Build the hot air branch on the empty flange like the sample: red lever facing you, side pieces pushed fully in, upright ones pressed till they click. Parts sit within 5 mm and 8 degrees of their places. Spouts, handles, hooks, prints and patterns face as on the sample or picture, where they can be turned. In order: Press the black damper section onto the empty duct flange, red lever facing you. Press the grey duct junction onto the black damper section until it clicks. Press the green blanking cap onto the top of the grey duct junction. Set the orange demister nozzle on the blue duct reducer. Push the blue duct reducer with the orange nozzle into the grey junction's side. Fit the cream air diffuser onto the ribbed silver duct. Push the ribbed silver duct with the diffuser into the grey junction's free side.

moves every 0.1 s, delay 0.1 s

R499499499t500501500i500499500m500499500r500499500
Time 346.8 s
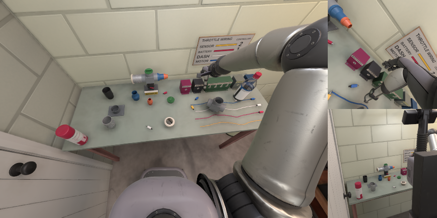C558 R553614367500600500498500600080t513490603i518589604m503590605r489590602e555522287 E499558

R502498498501502500500t500505501i500495501m500495500r500495500
R506497495502506501500t500504501i500493501
R515492490508510504500t500506501m500495500r500495500
R523487484515514507500t500504501i500499500m500499500r500496500
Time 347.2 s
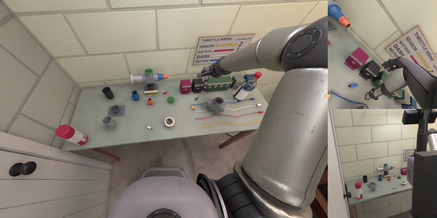C558 R554614367499600501502499600077t513494604i518583605m503585605r490585602e555522287 E499558

R530481479523516510500t500512502i500495501m500498500
R531478477527518511500t500501500i500499500m500499500
R530476476529519511500t500508501i500495501m500497500
R528477477529521510500t500516500i500491500m500494500
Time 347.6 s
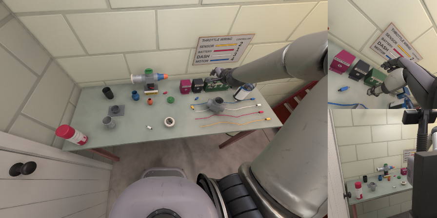C558 R564607361490595531524472593067t513501605i518579606m503583605r490582602e563516277 E499558

R527477478527523510500t500497499i500501499m500499500
R526479479525526509500t500491498i500505499
R524480480522528510500
R523483481519530510500t500494499
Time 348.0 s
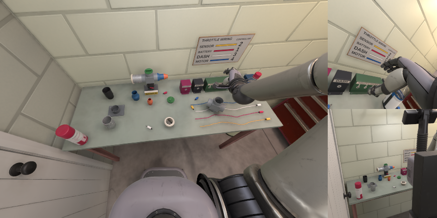C558 R573600355493580559552452571069t513499605i518580605m503581605r490582602e568515271 E499558

R522486483516531510500i500501500
R521489485512532510500
R517493488508528509500
R513495491505522507500
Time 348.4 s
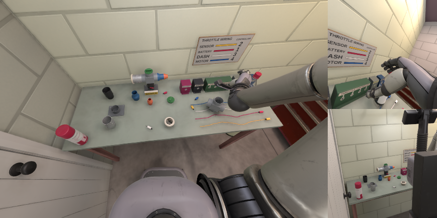C558 R580595351505570571575450544072t513497604i518581605m503582605r490582602e567514271 E499558

R508497494503514505500
hold
hold
hold
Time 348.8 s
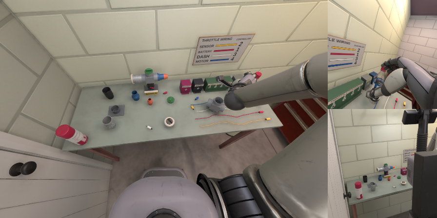C558 R583595349513568572584454529072t513497604i518581605m503582605r490582602e565514272 E499558

hold
hold
hold
R498499500
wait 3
R499499499
B500500502
B501502509
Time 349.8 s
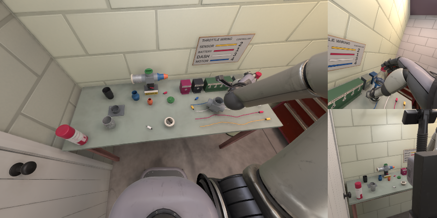C558 R583595349513568572584454529072t513497604i518581605m503582605r490582602e565514272 E499558

B502504518
B502506528
B503507537
B503508545
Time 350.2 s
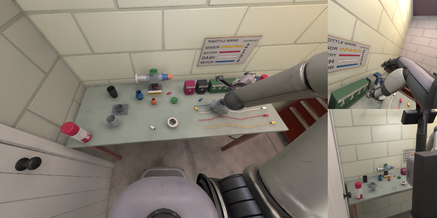C558 R583595349513568572584454529072t513497604i518581605m503582605r490582602e564514273 E499558

B504510552
B504512560
R498499500 B505513566
B505514571
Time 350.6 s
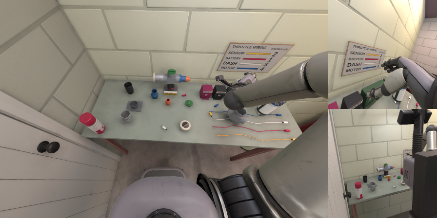C558 R583595349513568572584454529072t513497604i518581605m503582605r490582602e563514274 E499558

B505515576
B506516580
B506516582
B506516583
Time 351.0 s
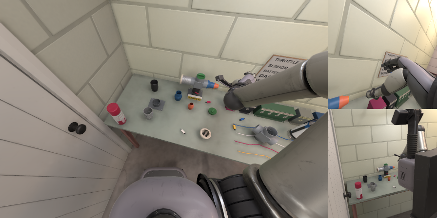C558 R583594349513568572584454529072t513497604i518581605m503582605r490582602e562514274 E499558

B505516584
B506516583
B506516581
B506516579
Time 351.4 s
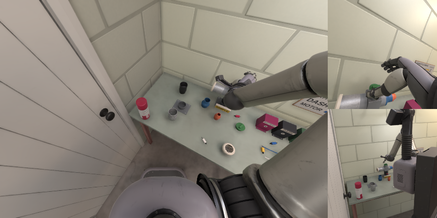C558 R583594349513568572584454529072t513497604i518581605m503582605r490582602e563514274 E499558

B505515575
B505514570
B504513564
B504511558
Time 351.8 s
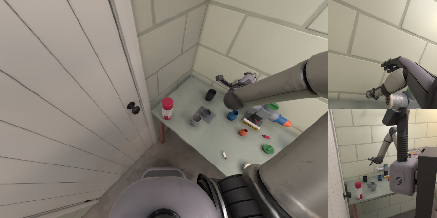C558 R583595349513568572584454529072t513497604i518581605m503582605r490582602e563514273 E499558

B504510551
B504508543
B503507535
B502505526
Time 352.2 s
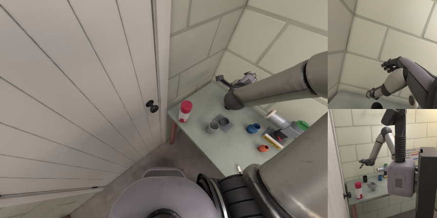C558 R583595349513568572584454529072t513497604i518581605m503582605r490582602e564514272 E499558

B501503516
B500501507
hold
hold
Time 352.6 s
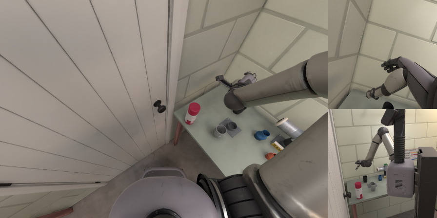C558 R583595349513568572584454529072t513497604i518581605m503582605r490582602e565514272 E499558

hold
hold
E499500
E485496
E459488
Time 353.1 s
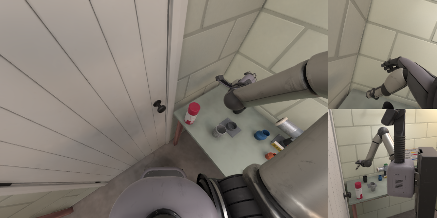C558 R583595349513568572584454529072t513497604i518581605m503582605r490582602e565514272 E499558

E425477
E393467
E370460
E360458
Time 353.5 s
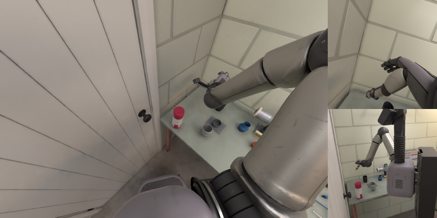C554 R552596365494568573574454549072t513497604i518581605m503582605r490582602e553515286 E485554

E366460
E385466
E417475
hold
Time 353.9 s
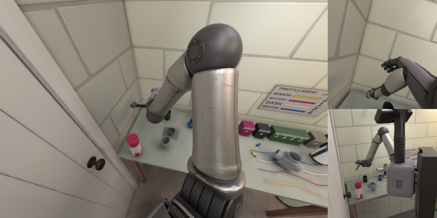C543 R465599368453568556532454583072t513497604i518581605m503582605r490582602e512519304 E449543

hold
hold
hold
hold
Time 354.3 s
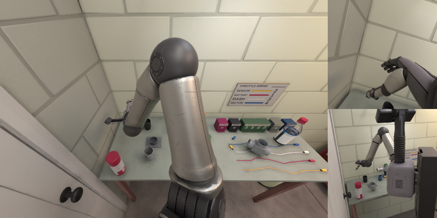C541 R450600362447568551522454586072t513497604i518581605m503582605r490582602e504519305 E443541

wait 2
R503502502498504499500
R506505505495508499500
R512512511490516498500
R517517517486523497500
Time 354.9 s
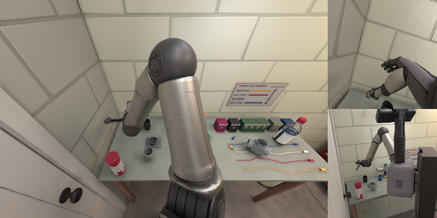C541 R450601363449570551525455586072t513497604i518581605m503582605r490582602e503520305 E443541

R520522520483529496500
R521525522481532496500
R520526520480532496500e485515512
R520526520479532497500e491519519
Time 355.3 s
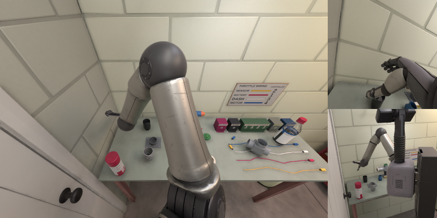C541 R458609371470582549552470580072t513497604i518581605m503582605r490582602e497523306 E443541

R519526518478531497500e497523525
R519525518476531497500
R517525515475530497500
R516526514475530498500
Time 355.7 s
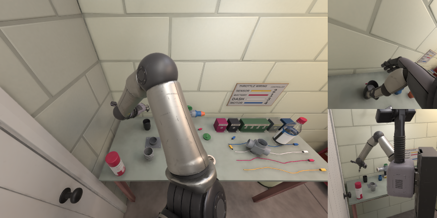C541 R465618377488593535577486563072t513497604i518581605m503582605r490582602e496531315 E443541

R514526512475529498500
R512526510476527498500
R508522506480521498500
R505517503486516498500
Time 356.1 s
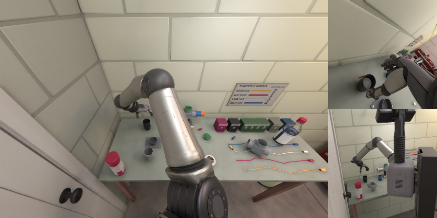C541 R470627380498600510593498537072t513497604i518581605m503582605r490582602e494545323 E443541

R502509501492509499500
hold
hold
hold
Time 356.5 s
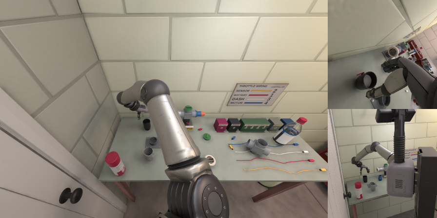C541 R471631381500600500596500527072t513497604i518581605m503582605r490582602e493550325 E443541

hold
R500506499
R500514499
R500524499
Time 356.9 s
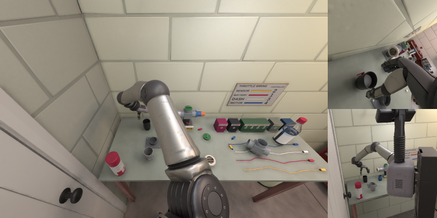C541 R471633381500600500596500527072t513497604i518581605m503582605r490582602e492551326 E443541

R500529499501500500500t500505500i500496500m500496500r500496500
R501529499t500513500i500488500m500488500r500488500
R501525499t500513500i500488500m500488500r500488500
R500516499t500512500i500488500m500488500r500488500
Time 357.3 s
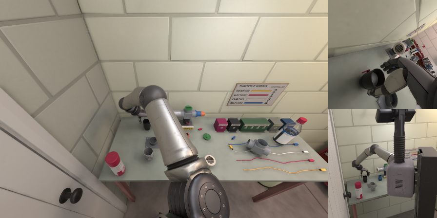C541 R471642381500600500596500527052t513507604i518571605m503572605r490572602e490557327 E443541

R500508498t500512500i500488500m500488500r500488500
Rt500508500i500492500m500489500r500489500
Rt501516498i500493499m500498499r500498500
Rt503534491i499485497m500495498
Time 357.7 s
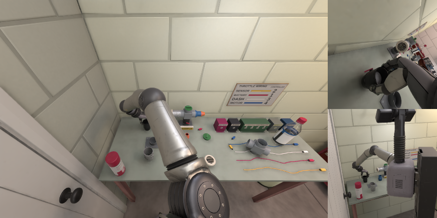C541 R471644381500600501596500527043t513510605i518565606m503565606r490560602e490558327 E443541

Rt505546482i499478494m500491496
Rt505543483i499476493m501488496
Rt505543482i499471492m501483496r500497500
R501496499m501483496
R501488500t504542482
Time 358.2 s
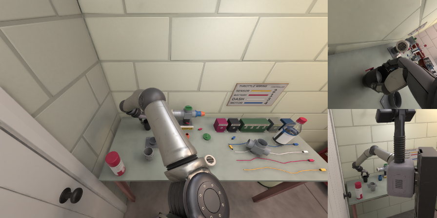C541 R471644381500600501596500527040t513514604i518567605m503568605r490562602e490558327 E443541

R500482499501496500500
R500481498503489500500r500493498
R501483494508481500500
R503486491514474500500e507460485
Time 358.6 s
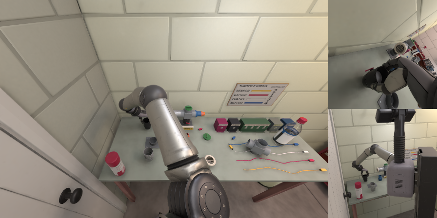C541 R471639380500600502594499533040t513514605i517567605m503567605r489559602e492552326 E443541

R503487487519469500500t504543481r501496499
R504489485522467499500
R505491483523467498500
R506494483523467496500e482477475
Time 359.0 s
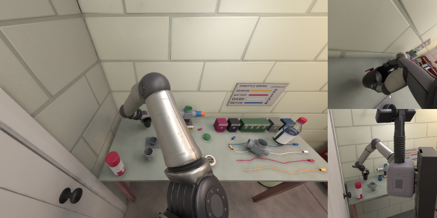C541 R471636378497598520581490558040t513514605i517567605m503567605r489559602e492541320 E443541

R507495484522466494500e482487481
R507496485521465492500e486495488
R506496486519465490500e489501494
R505497486518464488500e492506499
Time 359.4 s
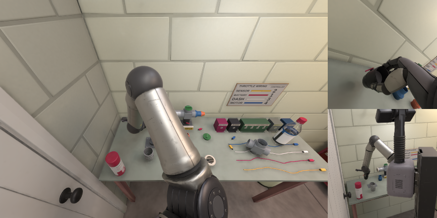C541 R474634374491589545548465580040t513514605i517567605m503567605r489559602e486535313 E443541

R504497486516464486500
R504498487514464485500
R504497487513464484500
R505498488511464482500
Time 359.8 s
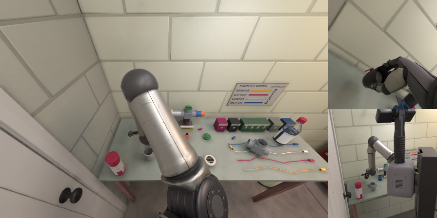C541 R476632370484582555507446584040t513514605i517567605m503567605r489559602e483538313 E443541

R506498488509464481500
R506498488507464480500
R506497488506464479500
R506497488504464479500
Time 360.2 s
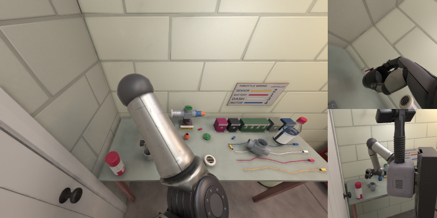C541 R477632367479580556462441571040t513514605i517567605m503567605r489559602e480541313 E443541

R506497488501464478500
R506497488499465478500
R506497488497465478500
R506497487494465479500e487506493
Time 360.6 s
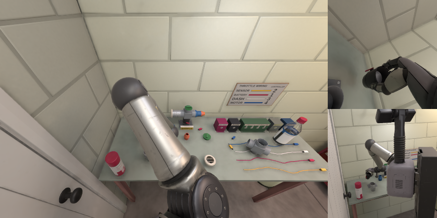C541 R479631363478585548424454547040t513514605i517567605m503567605r489559602e476542311 E443541

R506497487492465480500
R505497486489465480500
R505498486487465481500
R505498485485465481500
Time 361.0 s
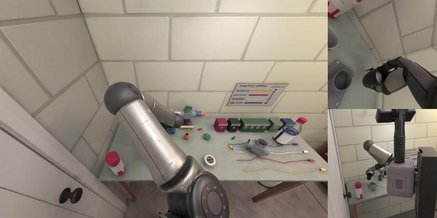C541 R481631359482593532404477515040t513514605i517567605m503567605r489559602e472544309 E443541

R505499485484466483500t503543481r500497500
R504500484483466484500
R503502486484467486500
R502504489488470489500r500499500
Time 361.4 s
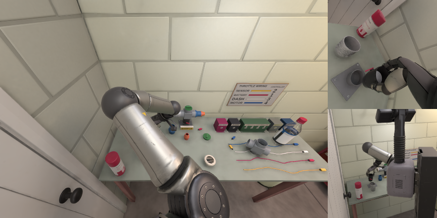C541 R483631353493599509403495478040t513514605i517567605m503567605r489559602e470549310 E443541

R501506493492476493500
R500509496
R500510497
hold
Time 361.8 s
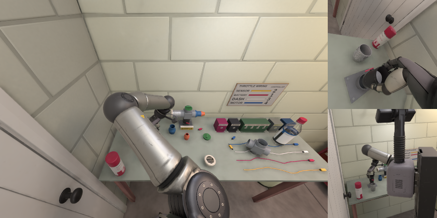C541 R483633351500600499411500455040t512514604i517567605m503567605r489560603e469553311 E443541

hold
hold
hold
R500500500
R499501501
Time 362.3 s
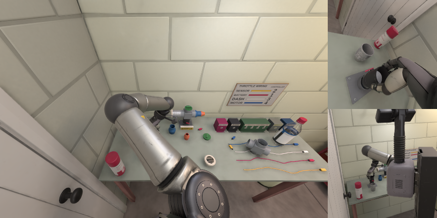C541 R483635351500600499411500454040t512514604i517567605m503567605r489560603e469554312 E443541

R499503501
R499505500
R500507499
R500509499
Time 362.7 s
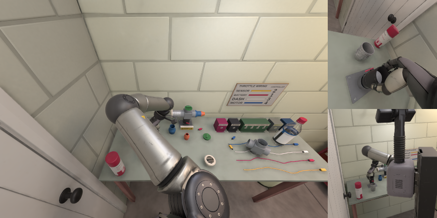C541 R483637351500600499411500454040t512514604i517567605m503567605r489560603e470555312 E443541

hold
hold
hold
hold
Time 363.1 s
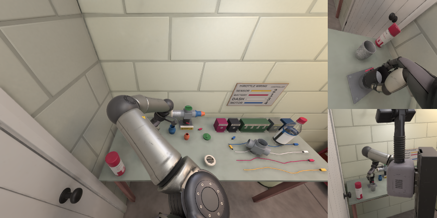C541 R483638351500600499411500454040t512514604i517567605m503567605r489560603e470556313 E443541

R500500499
R500502499
R500504500
R500505500
R500506500
R500506499
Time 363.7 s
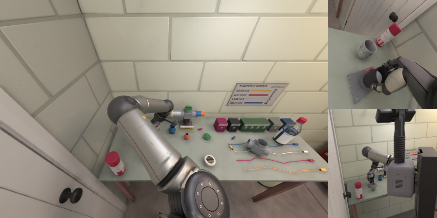C541 R483640352500600499411500454040t512514604i517567605m503567605r489560603e470557313 E443541

R500507499
R500507499
R500507499
R500508500
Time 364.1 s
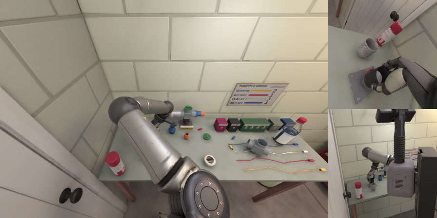C541 R483642352500600499411499454040t512514604i517567605m503567605r489560603e470558314 E443541

R500510500
R500512500
R500513500t505543481i500472492m501484496r501496499
R500514500
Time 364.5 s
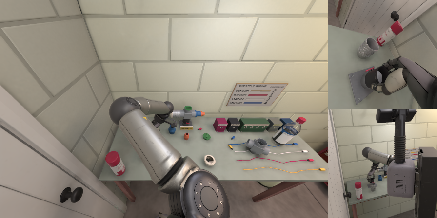C541 R483642352499600500411499454040t512514604i517567605m503567605r489560603e470559315 E443541

R500515500
R499501501500500500500
hold
R500500501
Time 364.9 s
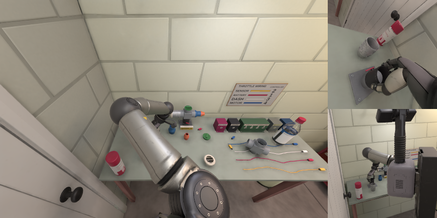C541 R483642352499600500411499454040t512514604i520566605m503567605r489559602e470558315 E443541

R500501500
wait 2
R500501500t504538486i497477494m501487497
R500501500499499499500t501517497i498490499m500494499r500499500
R500500500t500499500i500501500m500501500r500501500
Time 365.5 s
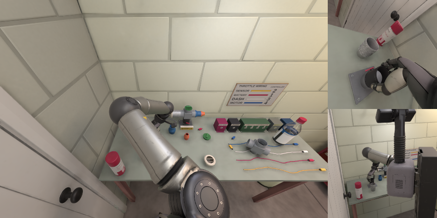C541 R483642352499600500411499454041t513514604i521567605m503567605r489559602e470558314 E443541

R500499500t500498500i500502500m500502500r500502500
R500491499500500500500t500497500i500502500m500503500r500503500
R500482499t500497500i500503500m500503500r500504500
R501474498500498500500t500489500i499509500m500509500r500513500
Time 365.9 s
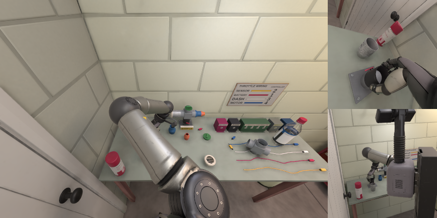C541 R483640352500600499411499454047t513510604i521570606m503571605r489563602e470557313 E443541

R505471498500495500500t500484500i498514500m500515500r500520500
R521472497501488500500t500488500i498511500m500511500
R539475495501482499500i498503500m500503500r500509499
R558479493501477499500i499499500
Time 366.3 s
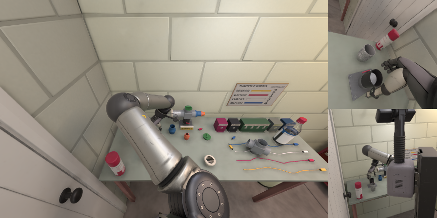C541 R489631351500600500417500444074t513496605i518583606m503583606r489582603e471553313 E443541

R571482492501475498500t500504500i499497500m500497500r500497500
R579484491501474498500i500497500m500497500r500497500e533491521
R582486491501474498500t500505501i500499500m500499500e537491522
R583488491500474499500t500519501i500491501m500494500e539494522
